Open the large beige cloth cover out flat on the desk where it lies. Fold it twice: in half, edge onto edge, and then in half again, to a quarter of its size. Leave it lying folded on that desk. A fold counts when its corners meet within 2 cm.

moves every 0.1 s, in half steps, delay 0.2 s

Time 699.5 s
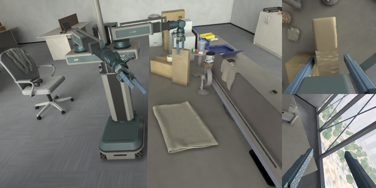C532 R488590400552530420452433444078e443570472 L573633623500600500433500426072e548570619

L498496501500500500494
L498496501500500500494
L498496501500500500494
L498496501500500500494
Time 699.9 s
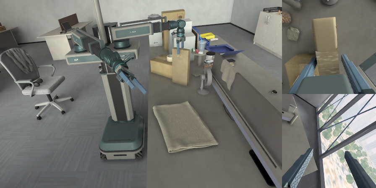C532 R488590400552530420452433444078e443570472 L573633623500600500433500426056e548570619

L498496501500500500494
L498496501500500500494
L498496501500500500494
L498496501500500500494
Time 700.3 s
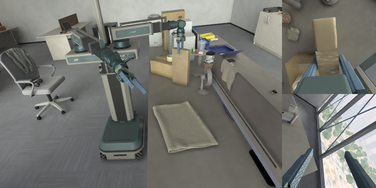C532 R488590400552530420452433444078e443570472 L573633623500600500433500426044e548570619

L498496501500500500494
hold
hold
L498496501500500500494
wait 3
R496492502 L498492501
R496490502 L498488501
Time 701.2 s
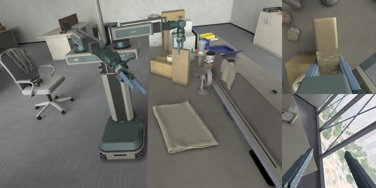C532 R488590400552530420452433444078e443570472 L574633623500600500433500426040e549570619

hold
hold
hold
R498496501 L496496486
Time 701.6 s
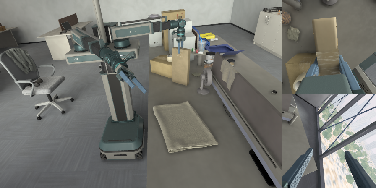C532 R488589400552530420452433444078e443569472 L574632623500600501433500426040e549569619

L494496467499502498500
L494496446499506498500
L493492433498508501500
L493494424498506501500
L495494424499506498500
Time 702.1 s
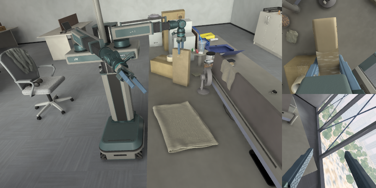C532 R488589400552530420452433444078e443569472 L573632616500600501431501427040e548569613

L498492425499506498500
L501492428498506501500
L505494426498504501500
L507494427499504498500
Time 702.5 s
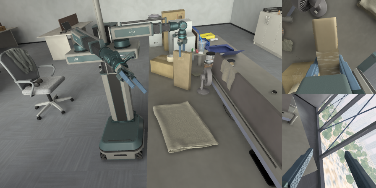C532 R488589400552530420452433444078e443569472 L573632602500600501428501430040e547569600

L510492428
L514492428
L520492430
L524492430
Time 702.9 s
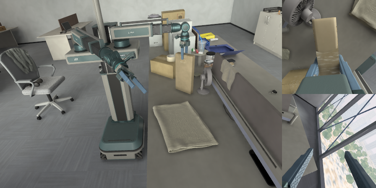C532 R488589400552530420452433444078e443569472 L575632583500600500426501433040e549569587

L528492433498498501500
L530492434
L532492434500496500500
L533492435499494498500
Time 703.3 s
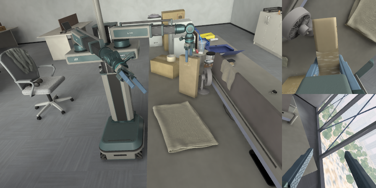C532 R488589400552530420452433444078e443569472 L580632568500600500426500432040e556569574

L533492435499494498500
L535492436498494501500
L535492436498492501500
L535492436499490498500
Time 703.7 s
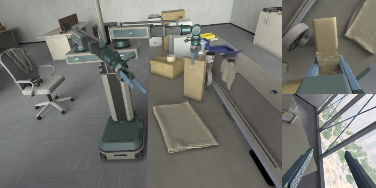C532 R488589400552530420452433444078e443569472 L588632553500600500429500430040e564569562

L533492435499490498500
L531492436500490500500
L531492436500490500500
L531492436499488498500
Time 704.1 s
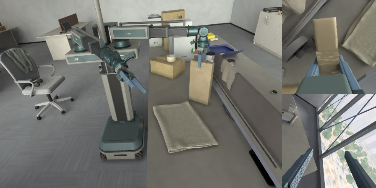C532 R488589400552530420452433444078e443569472 L596633539500600500434500425040e573569549

L525492439497490499500
L522492447498490501500
L517492460500492500500
L512492473499494498500
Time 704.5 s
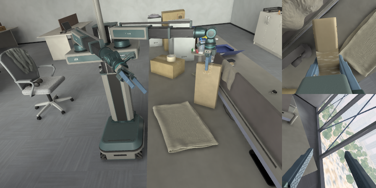C532 R488589400552530420452433444078e443569472 L603633524500600500440500420040e580569536

L505490487
hold
hold
hold
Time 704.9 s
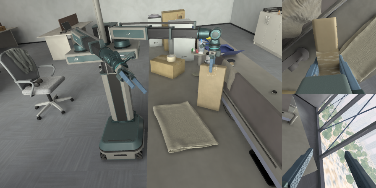C532 R488589400552530420452433444078e443569472 L606633517500600500444500417040e584569530

R497498503 L497492503
R497502503 L497496503
R496502502 L497498503
hold
L498496501
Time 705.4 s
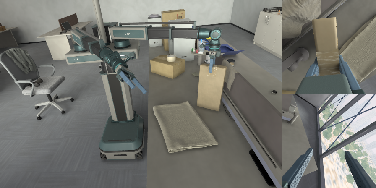C532 R488590400552531420452433443078e443570472 L606633518500600500444500417040e584570530

hold
hold
R499496503 L497494503
L497498503500500500540
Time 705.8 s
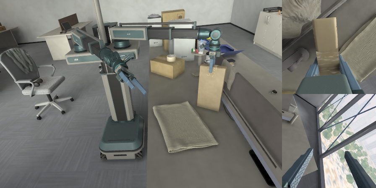C532 R488590400552531420452433443078e443570472 L606633517500600500444500417040e584570530

hold
hold
hold
hold
hold
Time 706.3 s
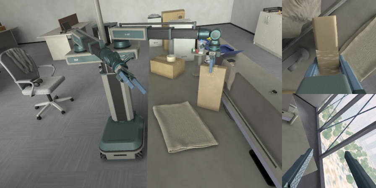C532 R488590400552530420452433444078e443570472 L606633517500600500444500417051e584570530

hold
hold
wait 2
R497494503 L498492501
R497484503e500488500 L498482501e502488499
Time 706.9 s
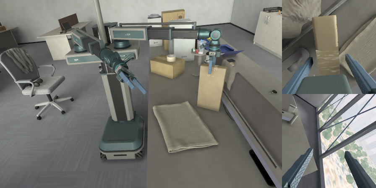C532 R488590400552530420452433444078e443570472 L606634518500600500444500417080e584570530

R497468503e502472499 L497466503e502472499
R497452503e500460500 L497450503e502460499
R497442503e500456500 L497440503e502456499
R498438501e500456500 L499438503e502456499
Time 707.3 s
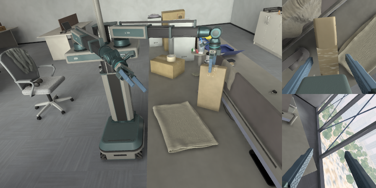C532 R488587400552530420452433444078e443567472 L606631517500600500444500417080e584567530

R498442501e500456500 L499438503e502456499
R496452502e502456499 L498446501e502456499
R497468503e502464499 L498460501e502464499
hold
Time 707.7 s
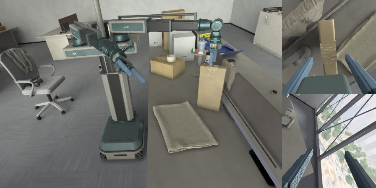C532 R488575400552529420451433444078e443557472 L606619518500600500444500417080e584557530

hold
hold
L497496503
hold
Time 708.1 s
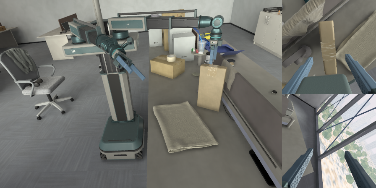C532 R488572400552530420452433444078e443553472 L606616517500600500444500417080e584553530

L488496503
L470496502500502500500
L444496501500504500500
L418494501500506500500
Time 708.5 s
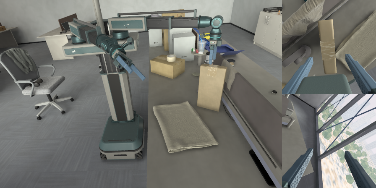C532 R488572400552530420452433444078e443553472 L605616517500600500444500417080e583553530

L403494503500508500500
L398496501500508500500
L400496500500508500500
L400496500500508500500
